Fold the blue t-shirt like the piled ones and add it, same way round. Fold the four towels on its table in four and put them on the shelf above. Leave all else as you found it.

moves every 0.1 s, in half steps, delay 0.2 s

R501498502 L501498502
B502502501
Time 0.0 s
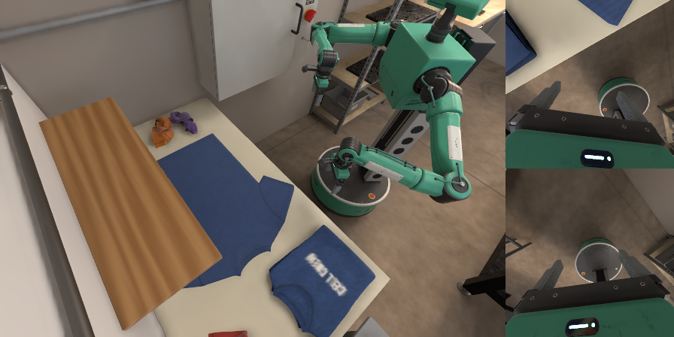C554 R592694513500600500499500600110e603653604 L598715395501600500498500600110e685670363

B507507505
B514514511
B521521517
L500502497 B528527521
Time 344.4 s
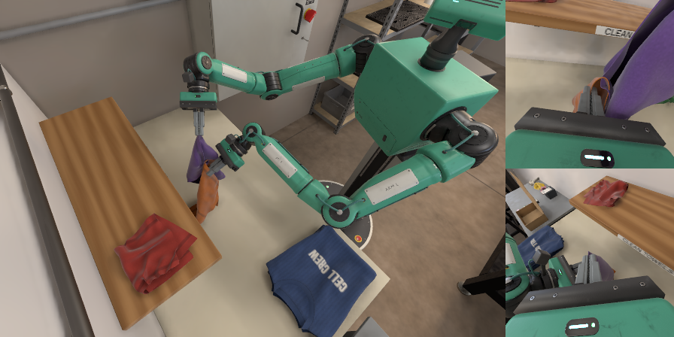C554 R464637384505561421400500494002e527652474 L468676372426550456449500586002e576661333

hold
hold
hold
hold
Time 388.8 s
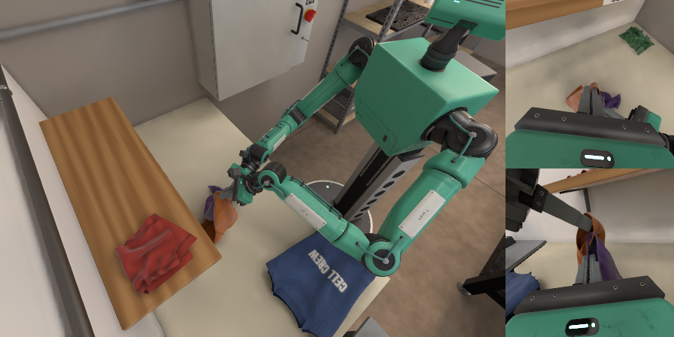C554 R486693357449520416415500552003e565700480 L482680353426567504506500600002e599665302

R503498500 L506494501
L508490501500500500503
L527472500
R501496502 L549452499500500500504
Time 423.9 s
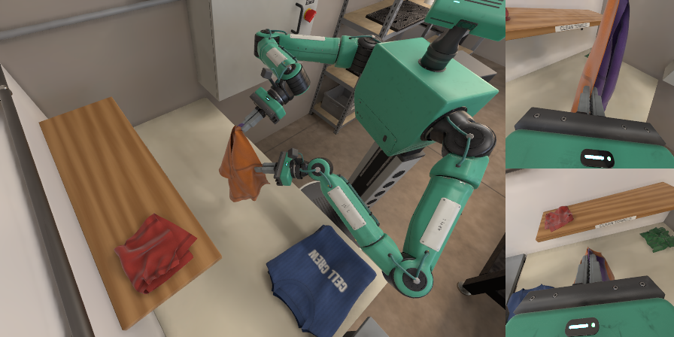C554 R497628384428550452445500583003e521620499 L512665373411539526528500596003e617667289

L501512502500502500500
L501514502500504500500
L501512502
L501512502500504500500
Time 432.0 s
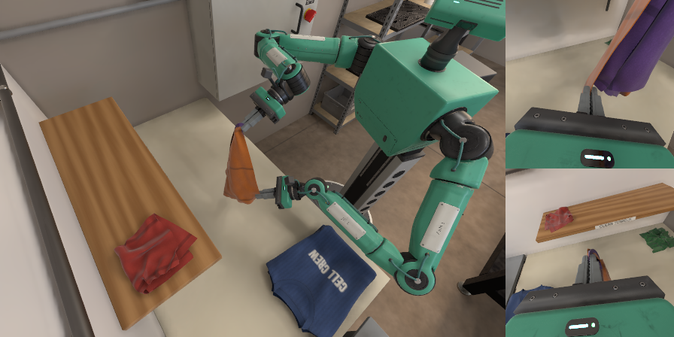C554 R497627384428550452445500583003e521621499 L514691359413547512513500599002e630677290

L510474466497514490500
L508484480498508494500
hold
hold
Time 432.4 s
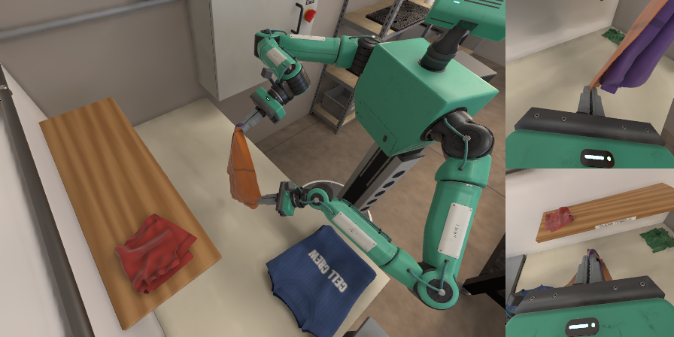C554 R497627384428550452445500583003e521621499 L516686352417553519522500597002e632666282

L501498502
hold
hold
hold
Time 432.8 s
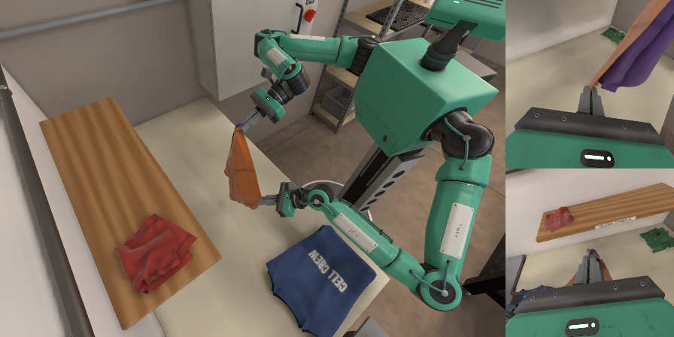C554 R497627384428550452445500583003e521621499 L516686352417553519522500597002e632666282

hold
hold
hold
hold
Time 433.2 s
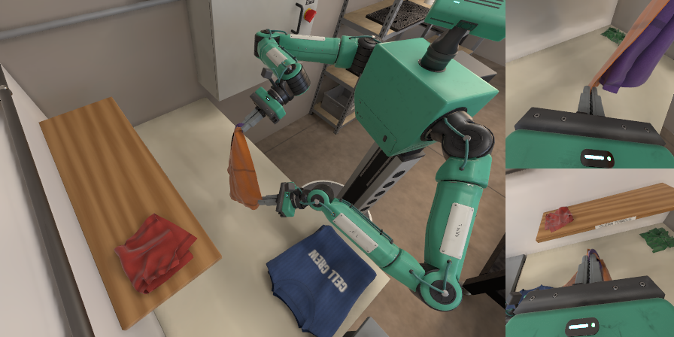C554 R497627384428550452445500583003e521621499 L516686352417553519522500597002e632666282

hold
hold
hold
hold
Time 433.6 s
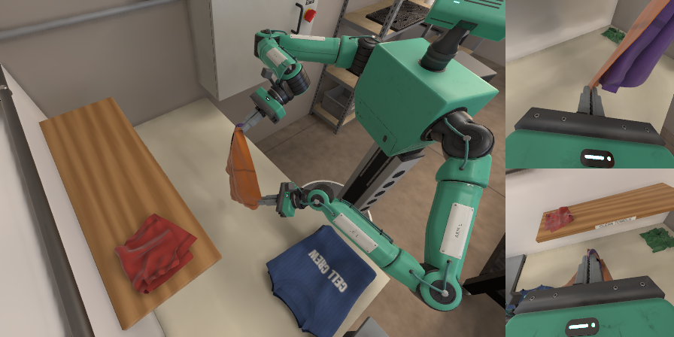C554 R497627384428550452445500583003e521621499 L516686352417553519522500597002e632666282

hold
hold
hold
hold
hold
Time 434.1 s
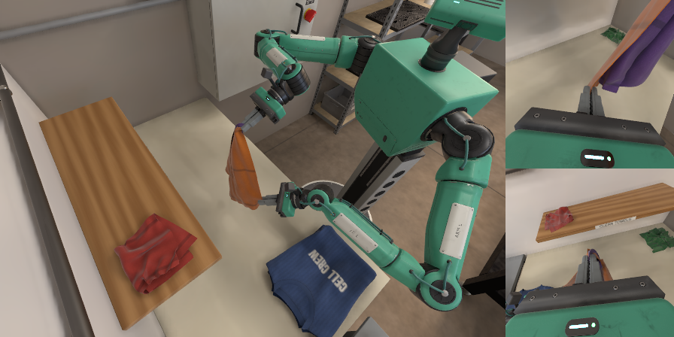C554 R497627384428550452445500583003e521621499 L516686352417553519522500597002e632666282

hold
hold
hold
hold
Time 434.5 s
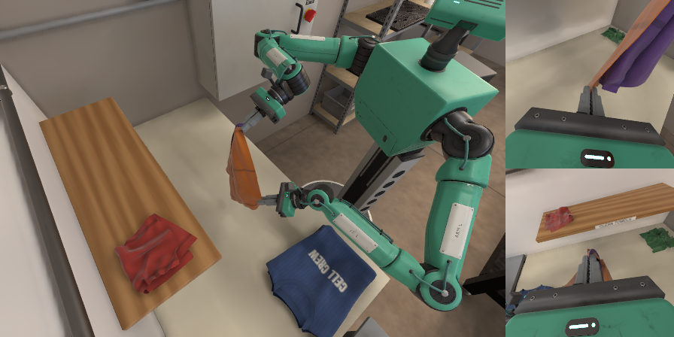C554 R497627384428550452445500583003e521621499 L516686352417553519522500597002e632666282

R502490503e500490503 L501490502e496486498
R502478503e501476502 L501478502e496472498
R504462502e500464500 L501462502e497460500
R504450502e500456500 L504452502e496454501
R503442500e499452498 L504442502e494450499
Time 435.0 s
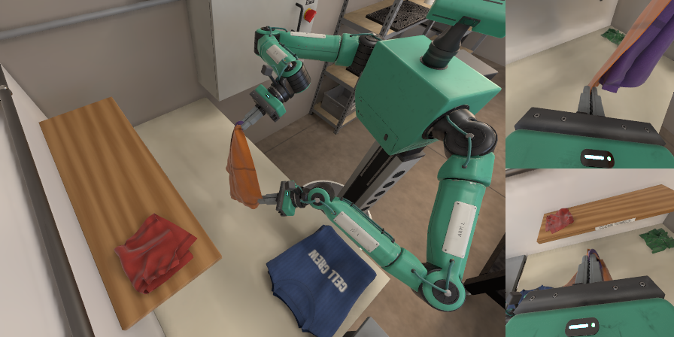C554 R497623384428550452445500583003e521616499 L516682352417553519522500597002e632661281

R501444502e499454498 L501444502e494454499
R501452502e500458500 L501452502e496458501
R501458502e500462500 L501458502e497460502
R502460503e500462500 L501458502e498460501
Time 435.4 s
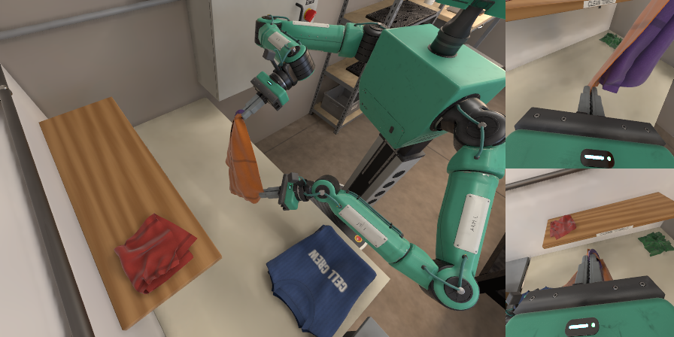C554 R497612384428550452445500583003e521605499 L516671352417553519522500597002e631651281

R504456502e500460500 L501456502e497458502
R504454502e500458500 L502456503e497456502
R502460503e501460502 L504460502e498458501
R501474502e501470502 L503472500e500468503
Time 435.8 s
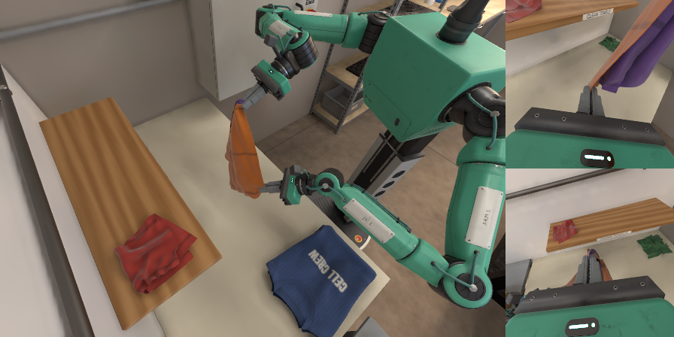C554 R497604384428550452445500583003e521599499 L516663352417553519522500597002e631644281

R501488502
hold
hold
hold
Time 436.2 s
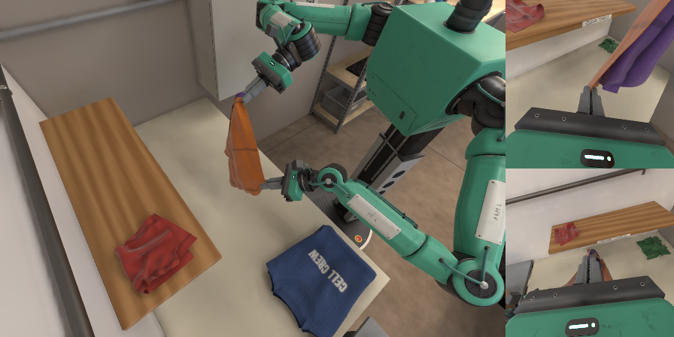C554 R497600384428550452445500583003e521592499 L516659352417553519522500597002e632638281

hold
hold
hold
hold
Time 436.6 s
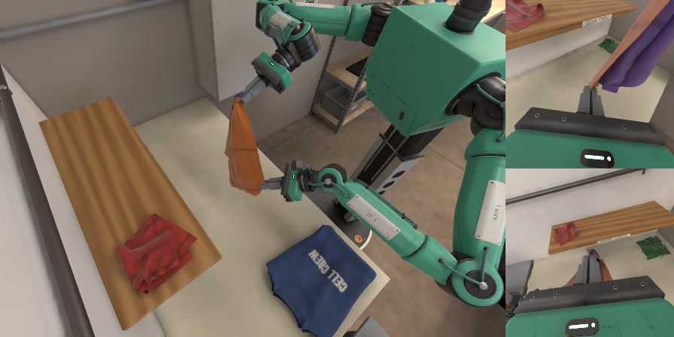C554 R497600384428550452445500583003e521592499 L516659352417553519522500597002e632638281

hold
R491502501498508501500 L491506514500492503500
R480506502498516504500 L482514526500482507500
R472510503499520506500 L475520530501476509500
R474508504497522507500 L477518529501476509500
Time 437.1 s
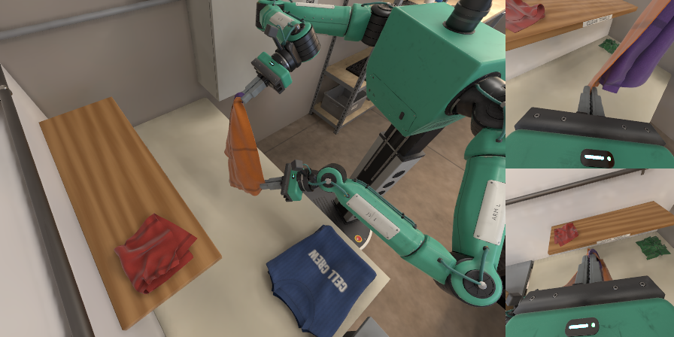C554 R496600384427549454447500585003e521593499 L515659353417553517520500598002e631639283

R475508503496522505500 L477516529499476508500
R477508502498522504500 L478516528499476508500
R475508503499522506500 L477516529500476510500
R477508502497520507500 L475516528500478510500
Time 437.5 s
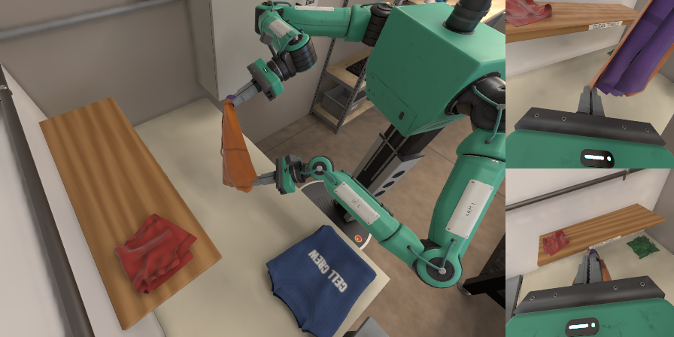C554 R490603384419546465460500592003e520595493 L510664359412547503503500600002e625652295

R474508502497520507500e498502474 L477516529499478508500
R474508502499522506500 L477516529499478508500
R475506503499522506500 L477514529497476507500
R476508500499520506500 L475514528499476506500
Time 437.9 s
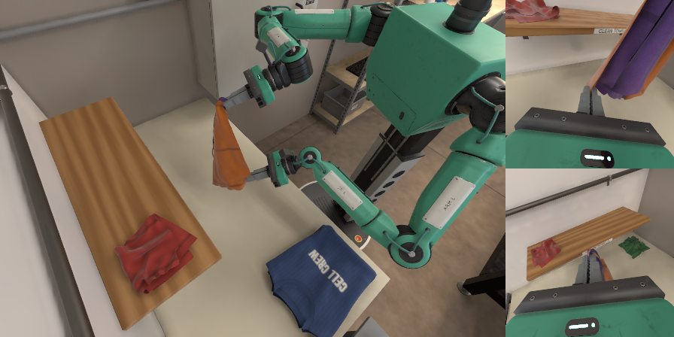C554 R483605384412542479477500597003e520595486 L503668365410541486484500599002e619664313

R474508502499520506500 L474514529499478506500e464518566
R477508502499520506500 L475514528497478507500e464512563
R477508502501520504500 L474514526497478507500
R476508500501520504500 L475514528499478506500
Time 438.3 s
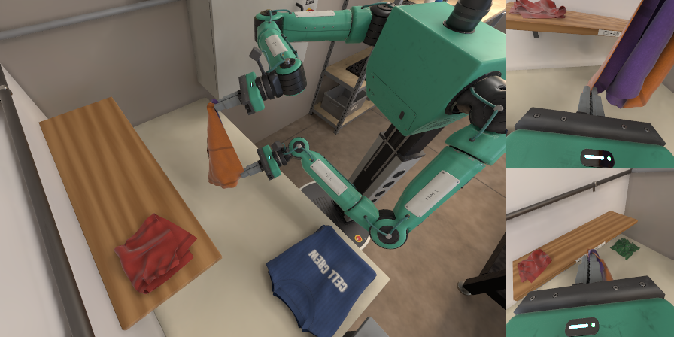C554 R477607384408538493492500600003e520597479 L497672371412537470468500595002e612668327

R476508500499520506500 L475512528498478504500
R478506501499520506500e503500463 L476510525496478505500
R487502502 L486506515498486504500
R498498501500504503500
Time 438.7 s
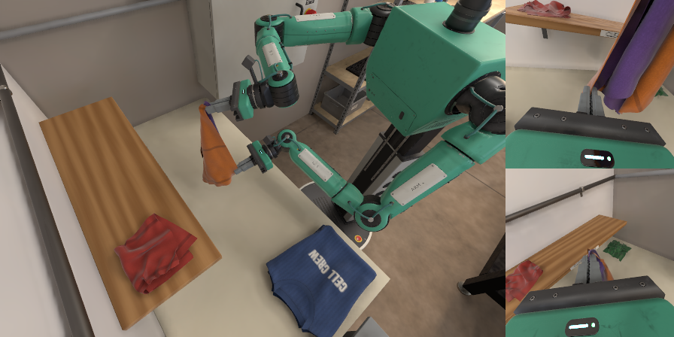C554 R472609384407536505505500600003e520598474 L492675376416533457454500589002e606669338

hold
hold
hold
hold
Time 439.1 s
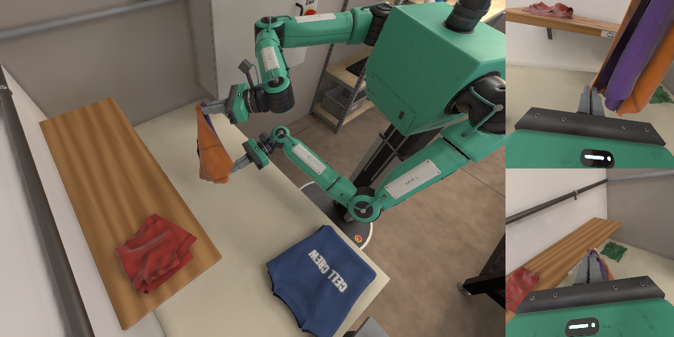C554 R470610384407534510511500599003e521598471 L490676378418531451449500586002e604669343

R500498500
hold
R501496502
hold
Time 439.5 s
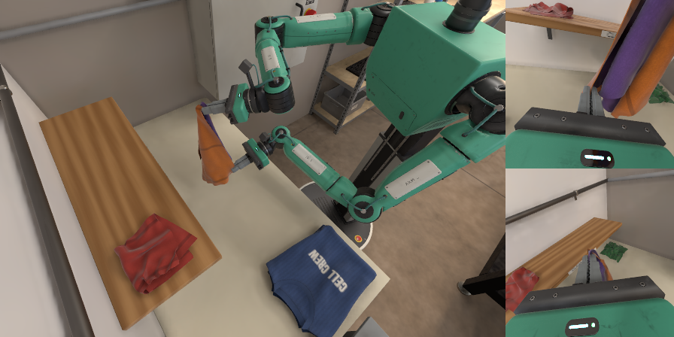C554 R470610384407534510511500599003e521598471 L490676378418531452449500586002e604669343

hold
hold
hold
L503498500
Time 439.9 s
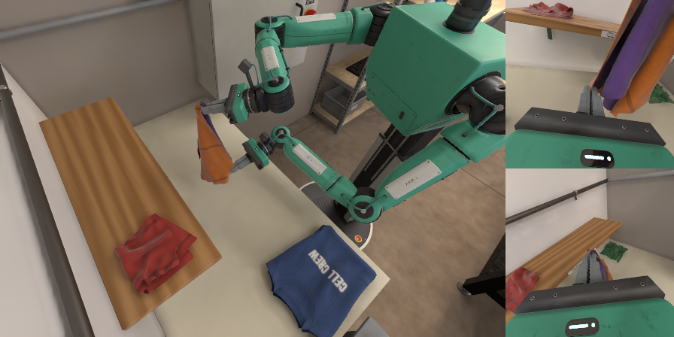C554 R470610384407534510511500599003e521598472 L490676378418531452449500586002e604669343

hold
hold
hold
hold
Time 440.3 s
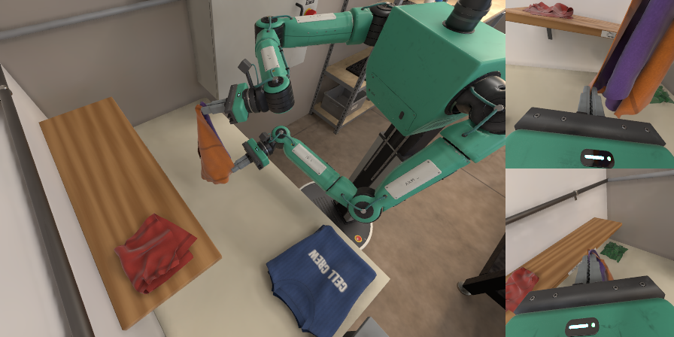C554 R470610384407534510511500599003e521598472 L490676378418531452449500586002e604669343

hold
hold
hold
L509494489502504499500
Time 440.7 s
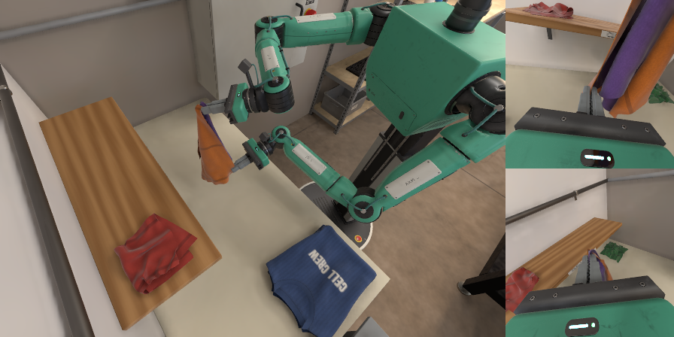C554 R470610384407534510511500599003e521598472 L490676378418531452449500586002e604669343

L512490476502508496500
L515486469502510496500
L516486471502510496500
L516488471502510496500e511492457
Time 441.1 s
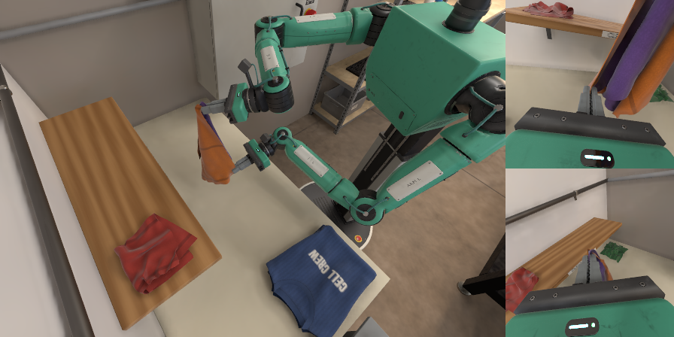C554 R470610385407534510511500599003e521598472 L491674375417533455452500588002e607669338

R503498500 L515488472504508495500
L513488473504508495500
L515488472502510496500
L515486469501510494500
